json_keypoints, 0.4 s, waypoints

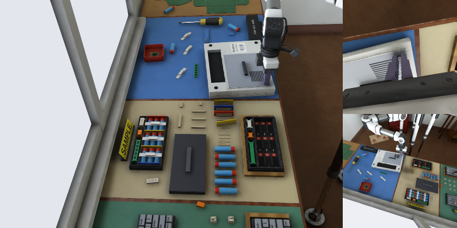R 424 295 813, 0 1 -100, -70 71 0, 8. Base. Camera -135 1232 1679, 56 -46 -69, -69 -72 -8
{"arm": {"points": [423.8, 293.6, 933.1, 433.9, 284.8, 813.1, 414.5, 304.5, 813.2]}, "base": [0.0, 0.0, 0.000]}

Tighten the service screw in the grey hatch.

{"arm": {"points": [423.6, 292.7, 933.2, 421.6, 284.0, 813.1, 426.4, 303.4, 813.3]}}
